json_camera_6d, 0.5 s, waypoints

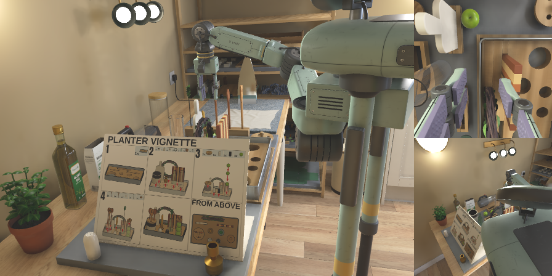R 8 -171 1383, 9 90 43, 96 4 -28, 40. Base. Camera 625, -7 -93 -37
{"arm": {"position": [0.008, -0.171, 1.383], "rotation": [0.265, -0.438, 0.859, 0.960, 0.041, -0.275], "gripper": 0.040}, "base": [0.000, 0.000, 0.000]}

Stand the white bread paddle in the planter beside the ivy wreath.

{"arm": {"position": [-0.043, -0.212, 1.456], "rotation": [0.257, -0.521, 0.814, 0.961, 0.045, -0.274], "gripper": 0.040}, "base": [0.000, 0.000, 0.000]}
